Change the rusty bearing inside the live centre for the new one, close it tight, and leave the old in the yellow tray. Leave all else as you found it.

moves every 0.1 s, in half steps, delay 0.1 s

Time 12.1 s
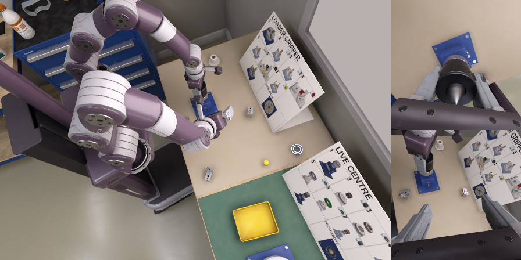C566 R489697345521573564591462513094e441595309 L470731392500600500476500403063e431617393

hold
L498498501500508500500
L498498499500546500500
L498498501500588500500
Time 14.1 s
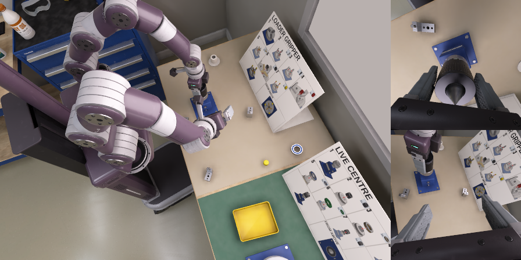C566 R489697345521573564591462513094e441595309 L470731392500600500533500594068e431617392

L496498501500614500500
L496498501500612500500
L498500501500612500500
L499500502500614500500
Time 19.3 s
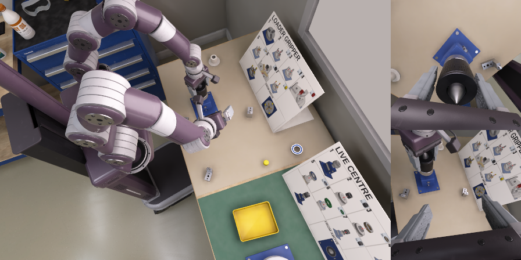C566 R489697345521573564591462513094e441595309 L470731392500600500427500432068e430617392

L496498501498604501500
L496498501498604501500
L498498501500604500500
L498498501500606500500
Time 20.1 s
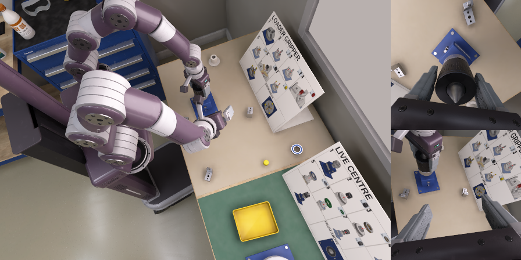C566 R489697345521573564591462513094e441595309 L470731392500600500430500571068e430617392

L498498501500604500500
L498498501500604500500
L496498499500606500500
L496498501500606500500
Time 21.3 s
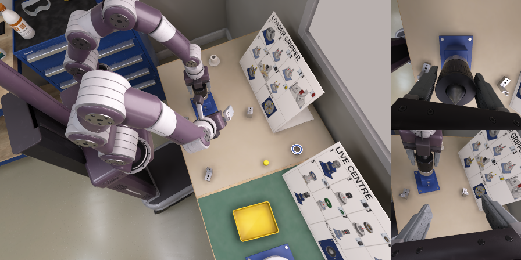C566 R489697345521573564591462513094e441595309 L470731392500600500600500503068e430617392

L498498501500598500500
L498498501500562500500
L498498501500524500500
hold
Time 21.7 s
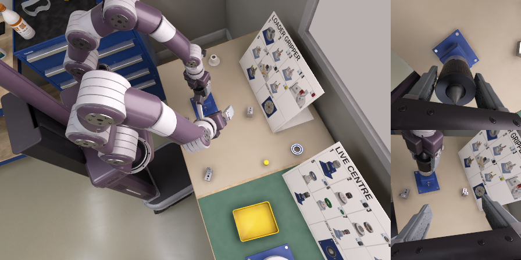C566 R489697345521573564591462513094e441595309 L470731392500600501586500449068e430617392

L496498501499500498460
L496498501499500498460
L498498501500498500460
L498498501500498500490
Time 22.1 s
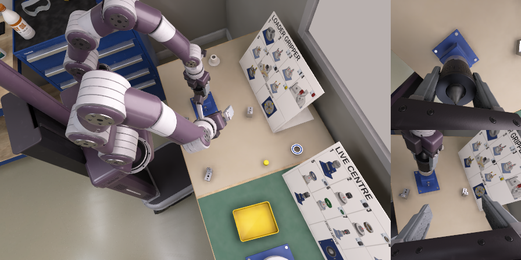C566 R489697345521573564591462513094e441595309 L470731392500600500586500448058e430617392

L498498501500492500490
L496498501500454500490
L496498501500412500500
L498498501500390500500
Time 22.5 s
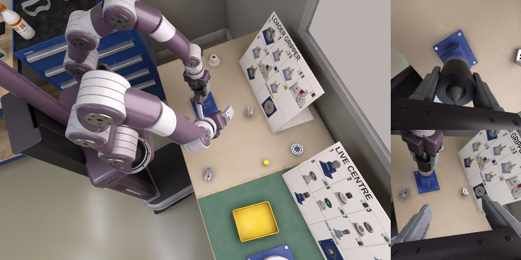C566 R489697345521573564591462513094e441595309 L470731392500600500595500470058e430617392

L498498501500388500500
L498498501500386500500
L498498501500386500500
L498498501500386500500
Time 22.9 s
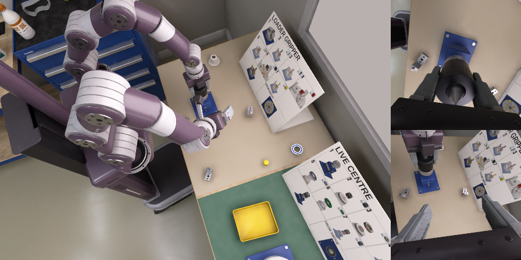C566 R489697345521573564591462513094e441595309 L469731392500600500587500550058e430617392

L498498501500388500500
L499498502502388499500
L501498502502386499500
L501498502500386500500
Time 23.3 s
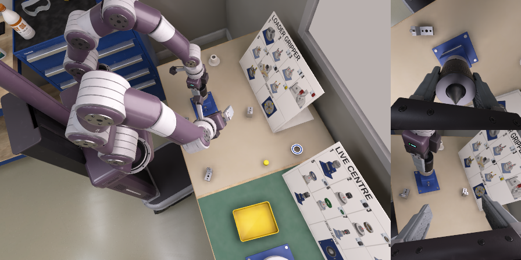C566 R489697345521573564591462513094e441595309 L469731392500600500522500598058e429617392

L501498502500386500500
L501498502502388499500
L501498502502386499500
L499498504500386500500
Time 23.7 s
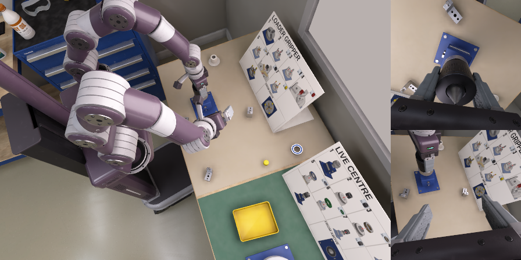C566 R489697345521573564591462513094e441595309 L469731392501600500442500581058e429617392

L499498504500386500500
L499498504500386500500
L499498504500386500500
Re498500501 L499498504500386500500e506496500
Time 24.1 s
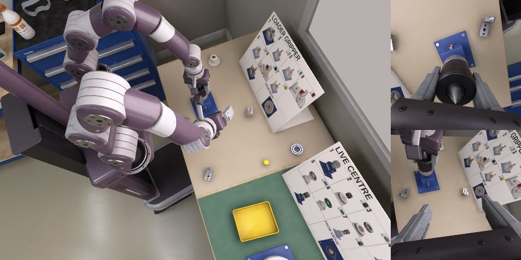C566 R489697345521573564591462513094e441595309 L470731392500600500401500511058e429617392

L499498504500388500500
L497498505500388500500
L497498505500386500500
L497498505500386500500
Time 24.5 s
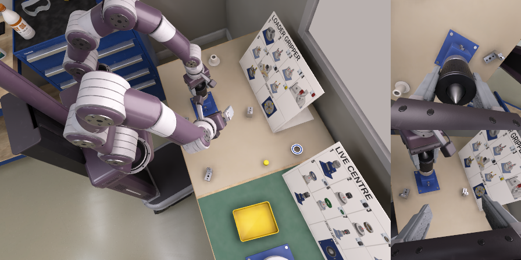C566 R489697345521573564591462513094e441595309 L470731392500600500425500434058e430617392

L497498503500394500500
L497498503500432500500
L497498503500474500500
hold
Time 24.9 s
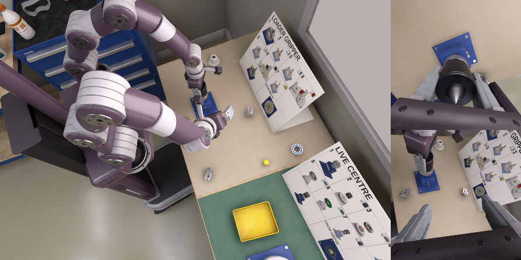C566 R489697345521573564591462513094e441595309 L470731392500600500477500403058e430617392

hold
L497498503500502500510
hold
hold
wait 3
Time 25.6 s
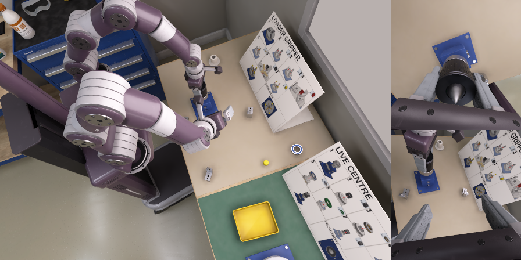C566 R489697345521573564591462513094e441595309 L470731392500600500477500403065e430617392

L496498501500508500500
L496498501500546500500
L498498499500586500500
L498498499500606500500
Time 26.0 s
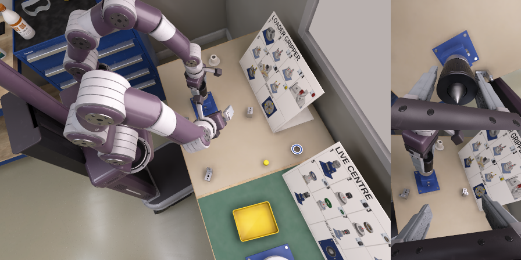C566 R489697345521573564591462513094e441595309 L470731392500600500456500410068e430617393

L498500501500610500500
L496500501500612500500
L496498501500612500500
L496498501498610501500
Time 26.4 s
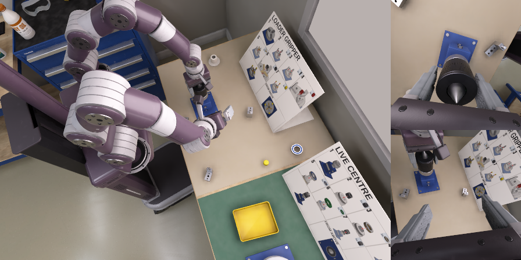C566 R489697345521573564591462513094e441595309 L470731392500600500405500470068e430617392

L498498501498610501500
L498498501500610500500
L496498501500610500500
L496498501500610500500
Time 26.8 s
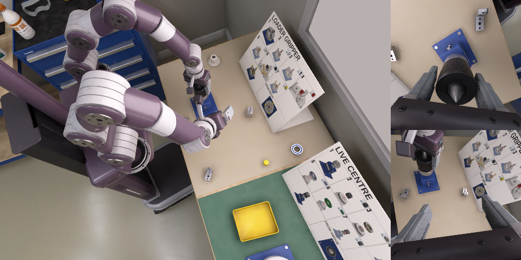C566 R489697345521573564591462513094e441595309 L470731392500600500412500548068e430617392

L496498501500610500500
L498498501500610500500
L498498501498610501500
L498500501498610501500
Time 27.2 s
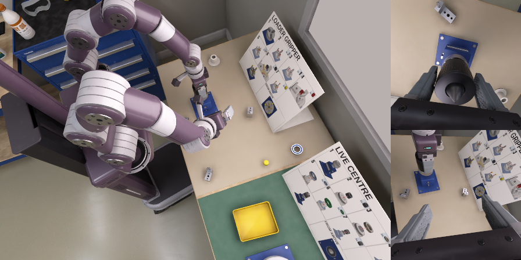C566 R489697345521573564591462513094e441595309 L470731392500600500475500597068e429617392

L496500501500610500500
L496498501500610500500
L498496501500610500500
L498498501500610500500
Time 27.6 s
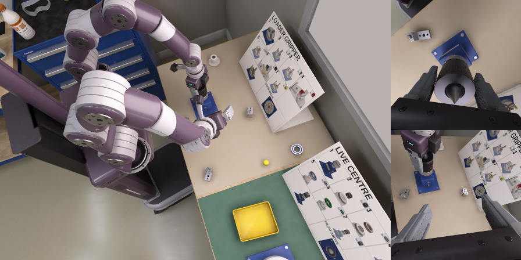C566 R489697345521573564591462513094e441595309 L470731392500600500552500585068e430617393

L496500501500612500500
L496500501500610500500
L498498501500602500500
L498498501500564500500
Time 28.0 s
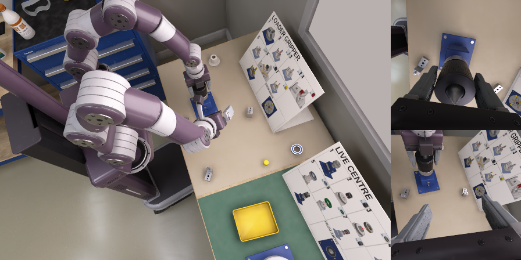C566 R489697345521573564591462513094e441595309 L470731392500600500598500521068e430617393

L498498501500524500500
hold
L496498501499500498460
L496498501499500498460
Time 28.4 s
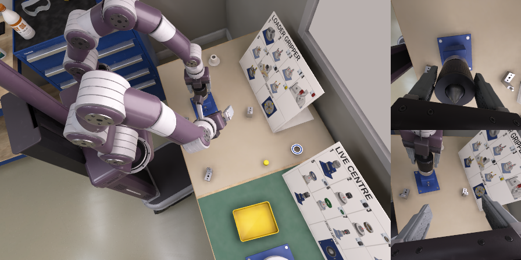C566 R489697345521573564591462513094e441595309 L470731392500600500600500501068e430617392

L498498501500500500460
L498498501500498500490
L498498501500492500490
L498498501500454500490
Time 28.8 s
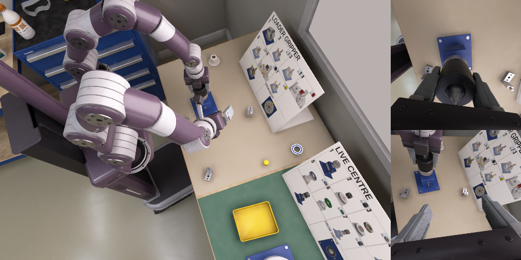C566 R489697345521573564591462513094e441595309 L470731392500600500600500502058e429617392

L498498501500414500500
L498498501500394500500
L498496501500392500500
L498496501500390500500
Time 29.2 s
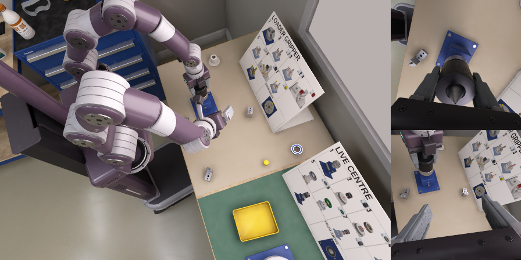C566 R489697345521573564591462513094e441595309 L469731392500600500580500559058e429617392

L498496501500390500500
L500496500500390500500
L500496500502390499500
L501496502502390499500
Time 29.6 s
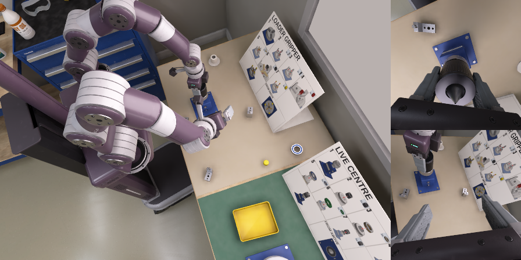C566 R489697345521573564591462513094e441595309 L469731392500600500512500599058e429617392

L501496502502390499500
L501496502502388499500
L501496502502390499500
L501496504502390499500
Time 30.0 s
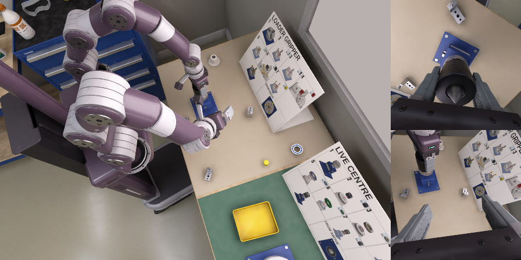C566 R489697345521573564591462513094e441595309 L469731392500600500436500577058e429617392

L501496504502390499500
L501496504502390499500
L499496504502390499500
L499494504500390500500
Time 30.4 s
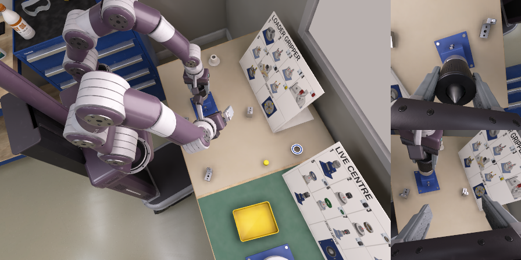C566 R489697345521573564591462513094e441595309 L470731392500600500400500507058e429617392

L499494504500388500500
L499494504500390500500
L499494504500390500500
L497494505500390500500
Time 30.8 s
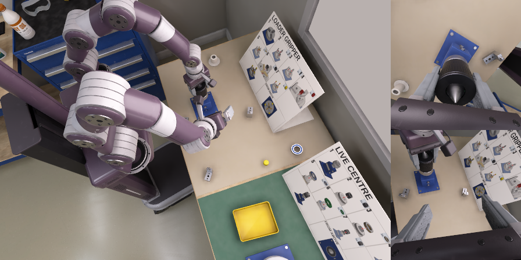C566 R489697345521573564591462513094e441595309 L470730392500600500426500433058e429617392

L497494503502396499500
L497490503502436499500
L497488503502476499500
L497490503
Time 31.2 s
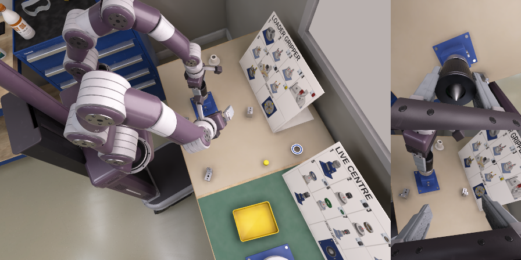C566 R489697345521573564591462513094e441595309 L470730392500600500477500403058e429617392

hold
hold
hold
L500480500
L500458500
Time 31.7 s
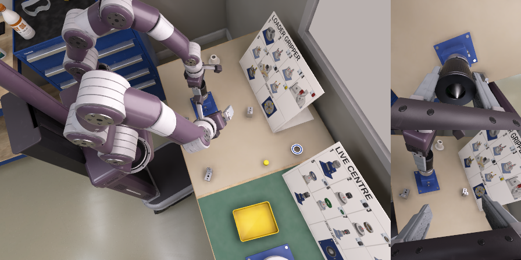C566 R489697345521573564591462513094e441595309 L470729392500600500477500403058e428616392

L498432499
R495498503 L496414501
R491502521503504503500 L492410508499498498500
R489508546506510507493 L489418520500496492500
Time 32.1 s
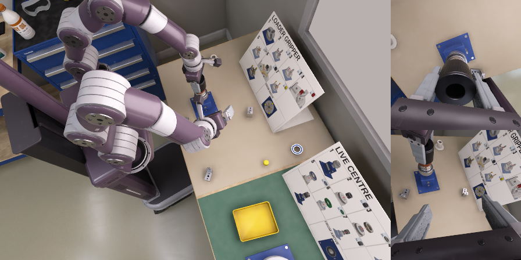C566 R489697345521573564591462513094e441595309 L470717392501600500477500403058e422609392

R482514573509516512500 L478448535502490483500
R472518592512518515493 L471476549501486473500
R464522598513520519500 L467490554503484470500
R457522598512522522495 L465490557505482470500
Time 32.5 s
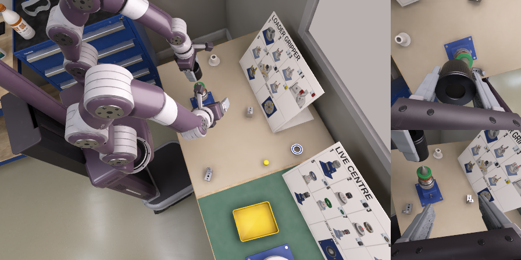C566 R486700359522571567595469502083e442597315 L466706399513599501484503401058e410600395

R452522593508522523500 L465492555505482470500
R449522588506522523496 L467492554505482470500
R449522582505524526500 L467492554507480471500
R450522571502524524500 L467492556509480471500
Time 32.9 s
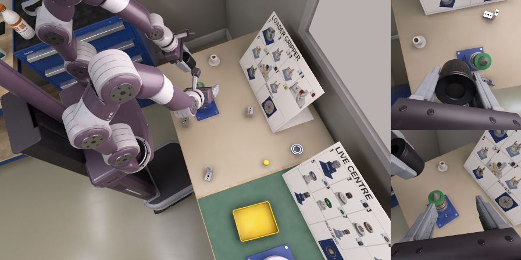C566 R478706379521571567598485485074e442601326 L460705410535594506498507400058e399596399

R458516552501518518500 L466492559509480471500
R471510532501510512500 L466490559509480473500e477498514
R483504515502506508500 L465490557512480474500e485498512
L468492552512480476500e491502513
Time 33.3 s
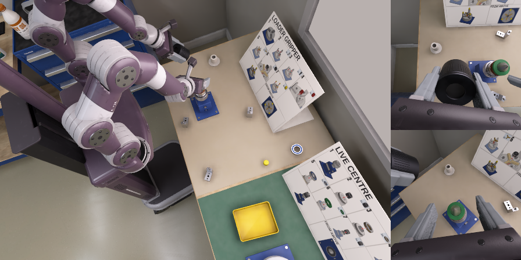C566 R470709391520574565596499471074e439603334 L454704422552584517514511402058e392595401

R498500499500500500500 L477494539509484481500
R499498498 L486494524505490488500
L492496510503494495500
hold
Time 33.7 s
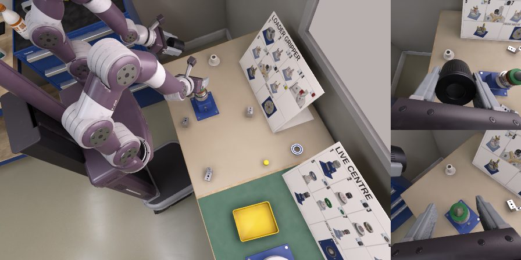C566 R469710392520574565595500470074e439603335 L449703431560575528526514405058e391596403

L498496499
hold
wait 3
R497498497
hold
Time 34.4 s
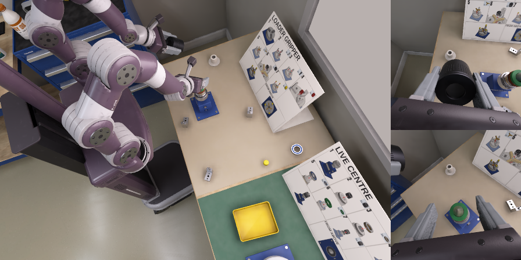C566 R470710392520574565596500470074e439603335 L449703431560574529528515405058e391596403

hold
R499498498
hold
R500506500500500500495
R499522504
R500538506500500500495
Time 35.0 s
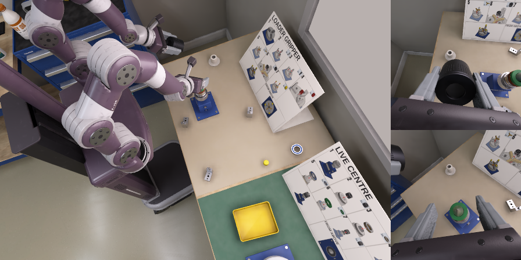C566 R470710392520574564595500470068e439604335 L449703431560574529528515405058e391596403

R503546510
R502544508
R499532504
R498520499500500500496
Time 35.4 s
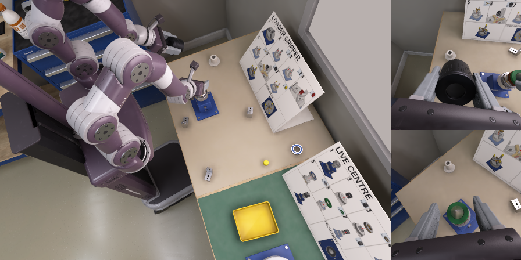C566 R470719394520574564596500470063e444611341 L449703431560574529528515405058e391596403

R498512499
R497510497
hold
hold
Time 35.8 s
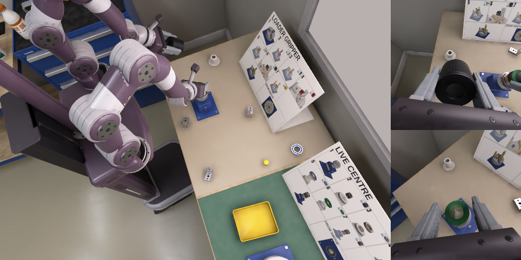C566 R470723394520574564596500471059e446614343 L449703431560574529528515405058e391596403

hold
R499498498500500500460
R499498498500500500460
R498498499502500499460
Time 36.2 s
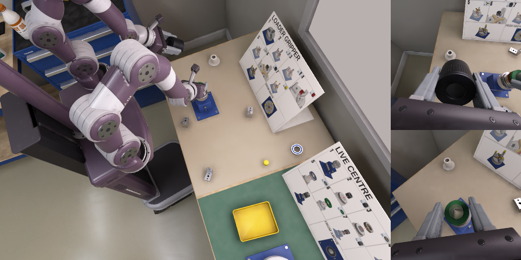C566 R470723394520574564596500471045e446614343 L449703431560574529528515405058e391596403

R498498499502500499490
R499498498500500500490
R499498498500500500490
hold
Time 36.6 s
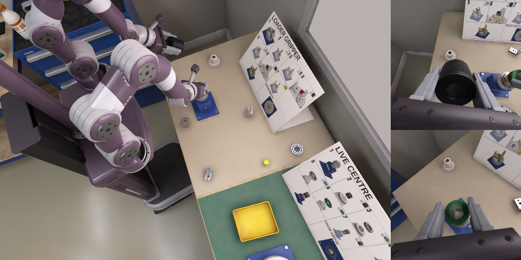C566 R470723394520574565596500471045e446614343 L449703431560574529528515405058e391596403

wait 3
R498478499
R501454498
R511436487500504500500
R526432473500508500500
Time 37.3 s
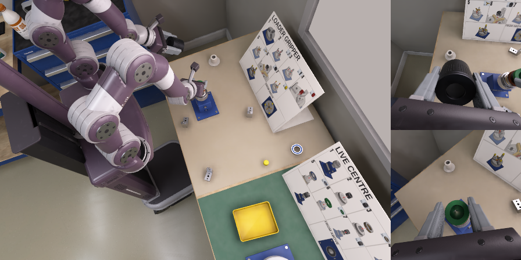C566 R470719394520574565596500470045e444610340 L449703432560574529528515405058e391596403

R549460450500512500500
R567498433500516500500
R576528428500520500500
R574544429498522499500
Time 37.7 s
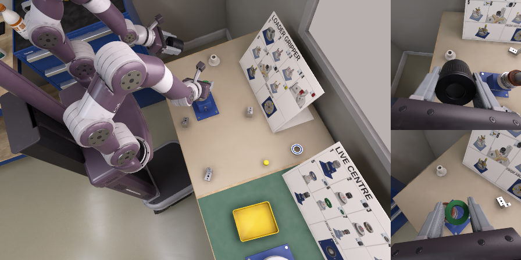C566 R479711385525573563593501463045e444604332 L449703431560574529528515405058e391596403

R568558435498522499500
R559566439498522499500
R553574443499522498500
R550580446499522498500
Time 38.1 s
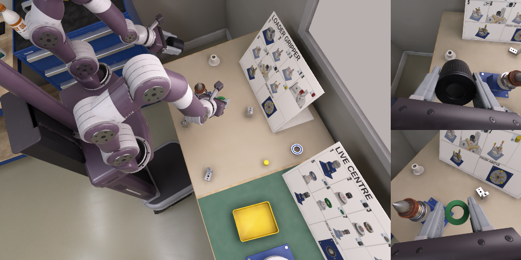C566 R494722371533574559587501450045e456613329 L449703431560574529528515405058e391596403

R547586449498522499500
R542588454498522501500e556580494
R534594462500522500500e553588498 Le498500499
R525598469499520498500
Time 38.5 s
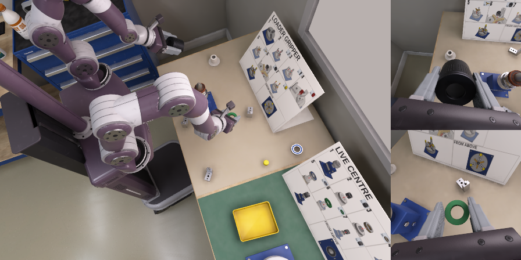C566 R504740361541574553578501438045e469629327 L449703431560574529528515405058e391596403

R515598478498520499500
R509590485498518499500e503590510 Le502500499
R502570491498514499500e487574505 Le504500499
R497548495
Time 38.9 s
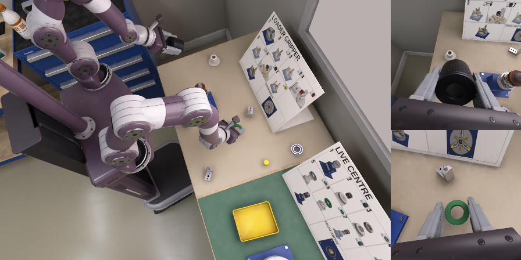C566 R509760357549574547569501428045e475649328 L449703431560574529528515405058e391596403

R495526497e490528501 Le502500499
R496510499500502500517
R498502499
hold
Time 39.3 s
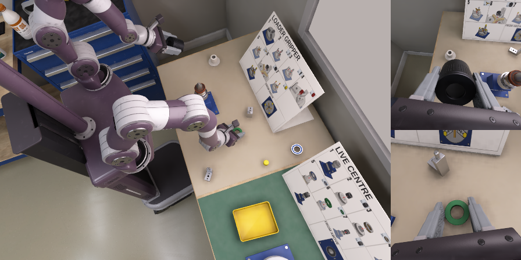C566 R508767356550574545567500426059e472656328 L449703431560574529528515405058e391596403

hold
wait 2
R498478499500496500500
R496456501500492500500
R495428503500488500500
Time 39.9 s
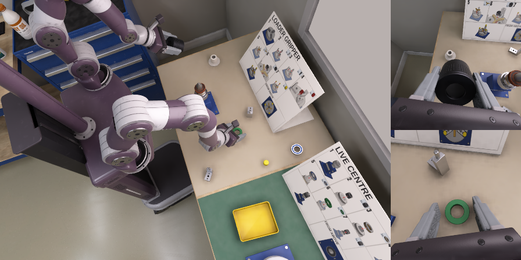C566 R508766356550574545567500426062e472654328 L449703431560574529528515405058e391596403

R489410507500484500500
R477400516502482499500
R465402526502482499503
R453410535500482500500
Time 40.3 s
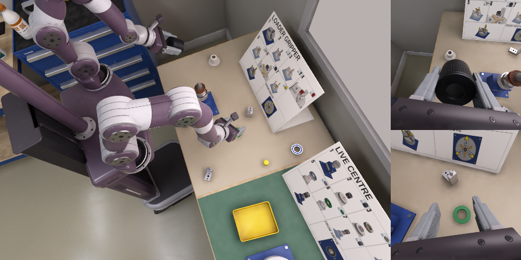C566 R506749358545574550574500433062e468638325 L449703431560574529528515405058e391596403

R443418542501480502500
R436424548502480501500
R432428549502480501500
R428430550500482500500
